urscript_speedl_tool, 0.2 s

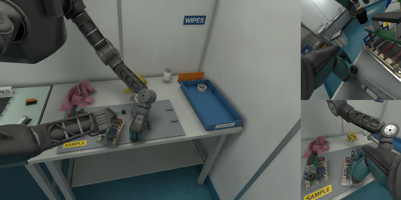R -201 614 573, -43 87 23, 47 0 88, 0, tips 21 44 81, 18 48 125, 6 44 74, -10 40 66. L -41 734 597, -1 100 0, 34 0 94, 25, tips 15 -19 124, 15 -75 125, 6 -43 74, -10 -40 66. Base. Camera 1568, 3 63 77, 100 -5 0

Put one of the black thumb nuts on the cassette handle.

speedl(in_tool([0.000, 0.000, 0.000, 0.00, 0.00, 0.00]), a=5) # right
rq_move(255) # right
set_thumb([0.000, 0.000, 0.000]) # right
set_index([0.000, 0.000, 0.000]) # right
set_middle([0.000, 0.000, 0.000]) # right
set_ring([0.000, 0.000, 0.000]) # right
speedl(in_tool([0.000, 0.001, 0.035, 0.00, 0.00, 0.00]), a=5) # left
rq_move(189) # left
set_thumb([0.000, 0.000, 0.000]) # left
set_index([0.000, 0.000, 0.000]) # left
set_middle([0.000, 0.000, 0.000]) # left
set_ring([0.000, 0.000, 0.000]) # left
set_base([0.000, 0.000, 0.00])
